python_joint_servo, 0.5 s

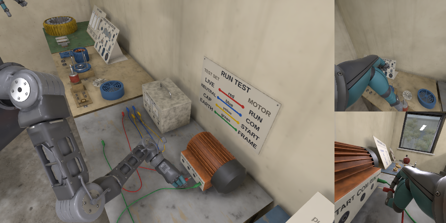R joints -37 26 17 105 -29 -97 140, 166 -647 38, 6 -57 -82, -69 -62 37, 1, tips 18 35 106, 18 58 107, 7 45 63, -10 43 55. L joints 53 46 -5 104 67 -90 33, 573 318 561, 20 -47 -86, -98 -2 -22, 96, tips 15 12 123, 21 -106 124, 4 -106 125, -13 -107 122. Torso joints 449. Base. Camera -310 -702 840, 73 20 -65, 26 -96 0
right.servo_j([-0.648, 0.461, 0.292, 1.828, -0.501, -1.687, 2.447])
right.gripper.move(0.001)
right.move_thumb(0.018, 0.035, 0.106)
right.move_index(0.018, 0.058, 0.107)
right.move_middle(0.007, 0.045, 0.063)
right.move_ring(-0.010, 0.043, 0.055)
left.servo_j([0.925, 0.811, -0.085, 1.817, 1.177, -1.578, 0.582])
left.gripper.move(0.096)
left.move_thumb(0.015, 0.012, 0.123)
left.move_index(0.021, -0.106, 0.124)
left.move_middle(0.004, -0.106, 0.125)
left.move_ring(-0.013, -0.107, 0.122)
torso.move(0.449)
base.move(0.000, 0.000, 0.000)

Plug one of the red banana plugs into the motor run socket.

right.servo_j([-0.629, 0.474, 0.298, 1.809, -0.480, -1.674, 2.423])
right.gripper.move(0.000)
right.move_thumb(0.018, 0.040, 0.104)
right.move_index(0.019, 0.053, 0.104)
